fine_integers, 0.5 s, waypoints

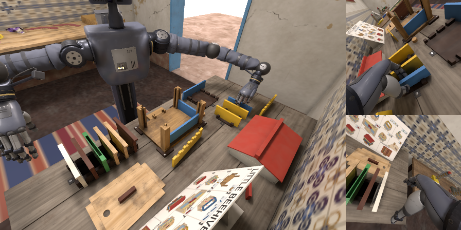R 456 -406 223, 0 0 -100, 100 0 0, 96, tips 15 -12 123, 21 106 124, 4 106 125, -13 107 122, -28 104 102. L 485 549 65, 0 0 -100, -26 97 0, 21, tips 15 -29 124, 23 -65 125, 7 -65 125, -10 -40 66, -22 -39 60. Base. Camera 932 -188 635, -63 38 -67, 49 87 4
45594,-40592,22344,-22204,-22224,4,9600,1494,-1206,12305,2111,10566,12423,395,10634,12532,-1254,10670,12162,-2815,10436,10223,48524,54879,6525,-4104,31138,-50,2121,1519,-2882,12398,2319,-6463,12536,657,-6543,12527,-989,-4040,6575,-2172,-3918,5964,0,0,0

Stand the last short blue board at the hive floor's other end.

45611,-40600,22333,-22199,-22226,8,9600,1492,-1200,12307,2112,10562,12425,393,10631,12533,-1256,10666,12164,-2816,10434,10224,48537,54846,6565,-4105,31139,-51,752,1531,-3463,12400,2404,-5627,12546,656,-5649,12535,-990,-4041,6589,-2152,-3920,5968,6,0,0
